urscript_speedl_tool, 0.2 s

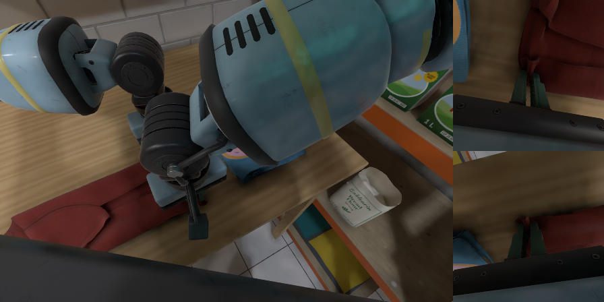R -62 374 156, -3 100 8, -87 1 -49, 8. L -120 373 266, 4 100 -6, -88 1 -48, 8. Base. Head 9 54. Camera 1231, 0 81 58, 100 0 0

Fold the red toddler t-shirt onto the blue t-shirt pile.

speedl(in_tool([0.000, 0.000, 0.000, 0.00, 0.02, 0.01]), a=5) # right
rq_move(238) # right
speedl(in_tool([0.000, 0.000, 0.000, 0.00, 0.00, 0.00]), a=5) # left
rq_move(236) # left
set_base([0.000, 0.000, 0.00])
set_head([0.00, 0.00])
